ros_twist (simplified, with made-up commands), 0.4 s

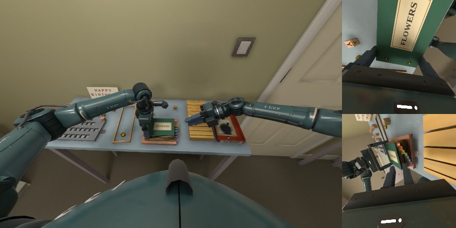R 464 -66 956, -2 87 -49, -1 -49 -87, 20. L 460 130 909, 0 0 -100, -100 -3 0, 107. Base. Head 3 46. Camera 110 4 1371, 70 3 -72, 5 -100 0

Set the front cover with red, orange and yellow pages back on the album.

right_twist: {linear: {x: 0.000, y: 0.000, z: 0.000}, angular: {x: 0.00, y: 0.00, z: 0.00}}
right_gripper: {position: 0.020}
left_twist: {linear: {x: 0.001, y: 0.000, z: -0.013}, angular: {x: 0.00, y: 0.00, z: 0.00}}
left_gripper: {position: 0.093}
cmd_vel: {linear: {x: 0.000, y: 0.000}, angular: {z: 0.000}}
head: {pan: 0.00, tilt: 0.00}
